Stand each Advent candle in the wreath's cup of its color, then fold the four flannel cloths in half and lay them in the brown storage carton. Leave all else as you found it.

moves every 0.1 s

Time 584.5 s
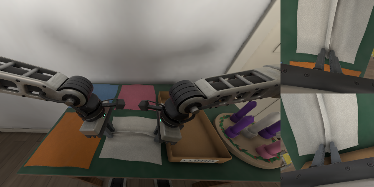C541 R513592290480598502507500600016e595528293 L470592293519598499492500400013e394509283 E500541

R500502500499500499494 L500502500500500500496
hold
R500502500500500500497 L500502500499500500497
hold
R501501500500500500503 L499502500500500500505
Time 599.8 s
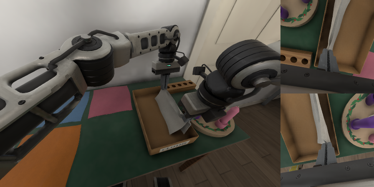C541 R538570296495598518597500525003e611508271 L527570338505598481403500475003e474521298 E500541

R503486501 L504486500
R502490500 L502491500e506505497
hold
R500499501 L499499501
hold
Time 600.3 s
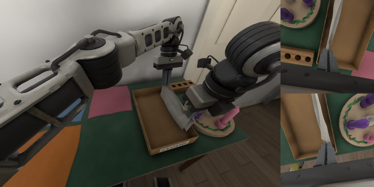C541 R539566296495598518597500525003e612507270 L528566339505598481403500475003e477521296 E500541

R500500500 L500500500
R500500500501500500500
hold
hold
hold
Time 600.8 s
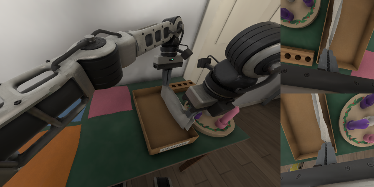C541 R539566296495598519597500525003e612507270 L528566339505598481403500475003e477521296 E500541

R500503500 L500503501
R499507499 L500507501
R496511499 L497511500501500500500
R493513498500499499500 L493513499
R488513496 L488513498
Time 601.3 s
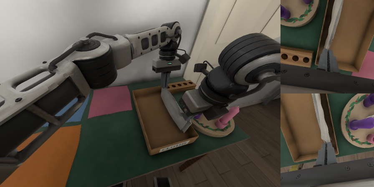C541 R538570296495598519597500525003e610508272 L527570339505598482403500475003e472523299 E500541

R485512495500500500500e485494515 L485511496
R483512496 L483511495
R483511496 L483511495
R484512496 L484512496
R484512495 L484512496
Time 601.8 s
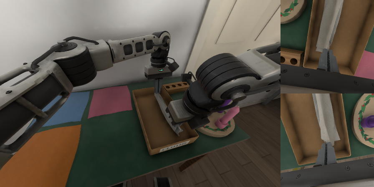C541 R529576294496598519597499525003e601505281 L518576336505598482403500475003e457525304 E500541

R484513496 L484513496
R484513496 L484513496
R484512496 L484513496
R484512495 L484512496
R484513496 L484513496
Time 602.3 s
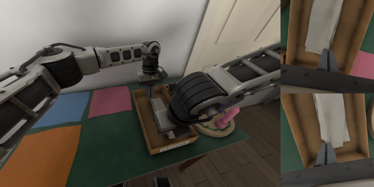C541 R520583291496598519597499525003e590507290 L510583334505598482403500475003e446528305 E500541

R485513496e479502513 L484513496
R487512496e480501510 L487512497
R490510497 L489510497
R493508498 L492508498
R495505499 L495505499
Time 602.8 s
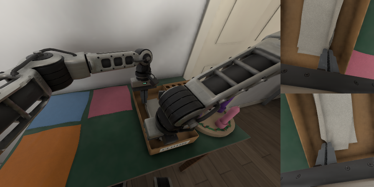C541 R514589290496598519597499525003e581508296 L503589332505598482403500474003e438531305 E500541

R498503499
L500501500
hold
hold
R500502499499500500522 L500500500500500500522
hold
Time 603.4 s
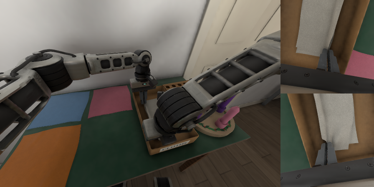C541 R513589290495598519597500525017e580508296 L502590332505598482403500474017e438531305 E500541

hold
hold
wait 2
R501494500 L500495500
R501489500 L500489500
R501482501 L500482500
